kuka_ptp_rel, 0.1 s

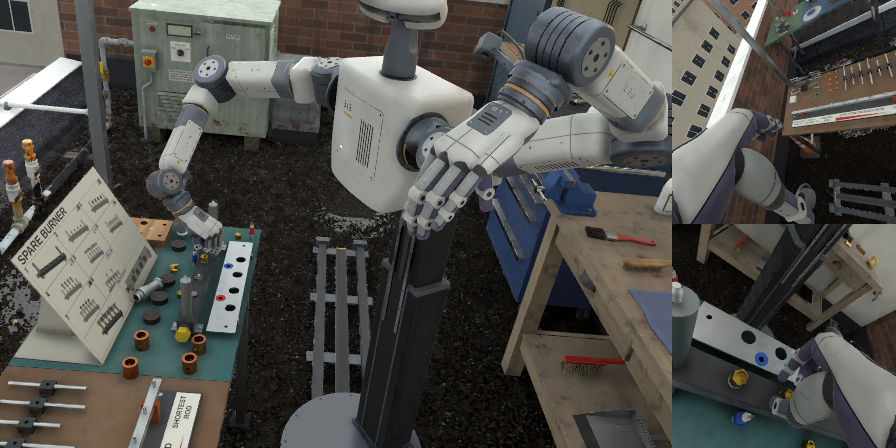R joints 74 55 -115 93 -63 65 61, 371 -279 922, 0 0 -100, -78 62 -1, 10, tips 13 28 125, 15 63 125, 6 44 74, -10 40 66, -22 39 59. L joints 40 125 -14 94 125 -79 -5, 348 534 1495, 0 0 -100, -100 0 0, 96, tips 15 12 123, 21 -106 124, 4 -106 125, -13 -107 122, -28 -104 102. Torso joints 881. Base. Camera 799 984 1832, -47 -72 -52, -87 49 10

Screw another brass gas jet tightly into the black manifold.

R: PTP_REL {A1 0.48, A2 -2.23, A3 -0.05, A4 -1.64, A5 1.01, A6 0.20, A7 0.45}
R: GRIP(7.4)
L: PTP_REL {A1 -0.21, A2 -0.01, A3 0.17, A4 -0.24, A5 0.05, A6 -0.08, A7 -0.09}
SET_torso({t1 -0.9})
SET_base({forward -0.2, left -0.3, turn_left -0.02})
